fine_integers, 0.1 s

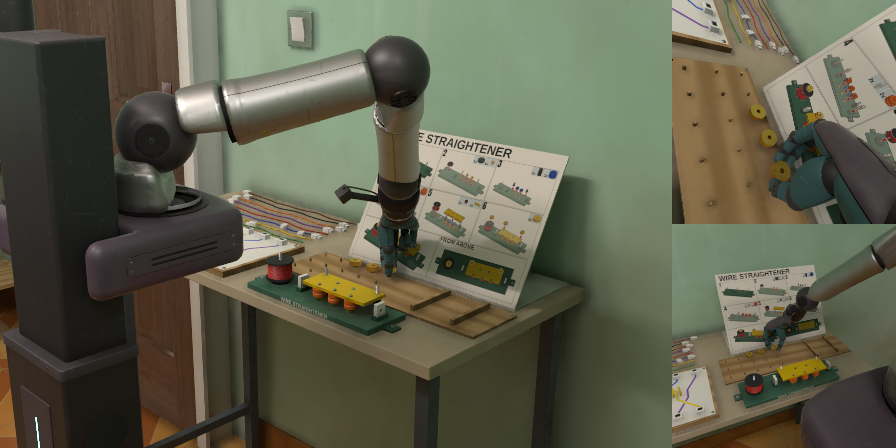R 603 36 27, -1 -1 -100, 74 67 -1, 19, tips 15 30 125, 24 64 126, 6 65 125, -10 40 60, -21 39 54. Base. Camera -634 -1068 632, 67 68 -30, 71 -70 0
60288,3559,2690,-12764,-28652,175,1916,1531,3050,12476,2358,6418,12557,617,6513,12521,-975,3952,5968,-2104,3940,5433,0,0,0

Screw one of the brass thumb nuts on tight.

58912,2319,4244,-8175,-30327,46,428,1599,4045,12208,2259,5922,12359,607,6021,12332,-985,4012,5830,-2099,4006,5260,4,-5,0
